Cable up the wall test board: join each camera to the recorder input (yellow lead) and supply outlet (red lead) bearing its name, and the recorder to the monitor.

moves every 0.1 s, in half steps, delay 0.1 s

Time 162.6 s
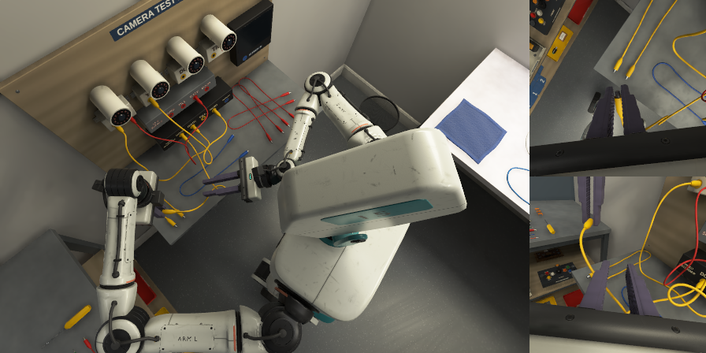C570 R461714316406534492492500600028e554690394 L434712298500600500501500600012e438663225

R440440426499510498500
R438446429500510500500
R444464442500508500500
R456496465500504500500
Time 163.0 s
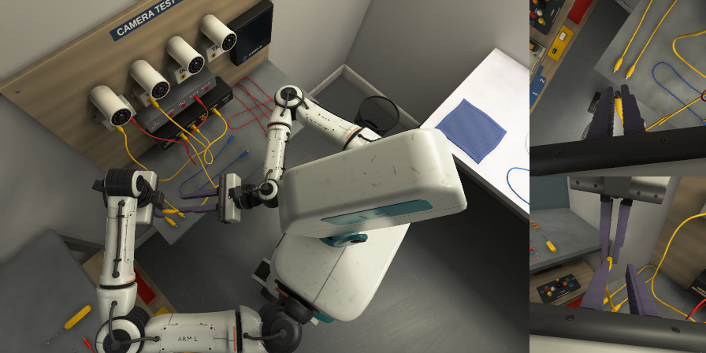C570 R448702300406534499499500600028e528685377 L434711298500600500501500600012e438663225

R469514487
R485512498
hold
hold
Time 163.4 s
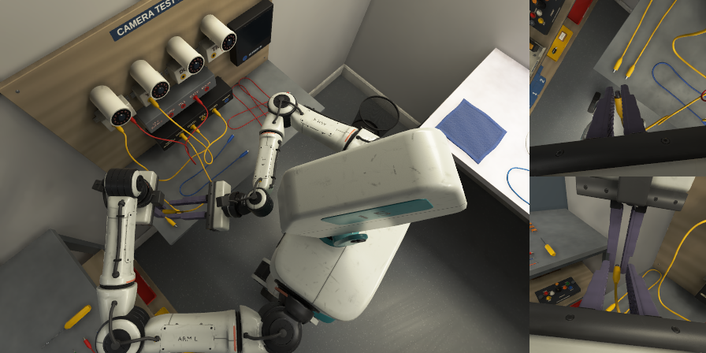C570 R442704298406535500500500600028e523685370 L434711298500600500501500600012e438663225

hold
hold
R494514500
R489526499
R487528500
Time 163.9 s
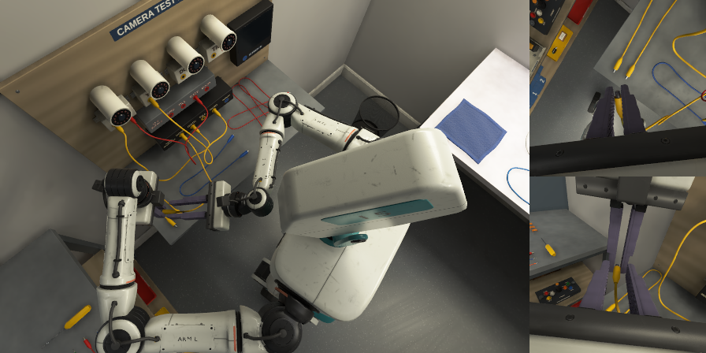C570 R442705298406534500500500600028e523685370 L434711298500600500501500600012e438663225

R487524500500498500500
R491520499
R492514500
hold
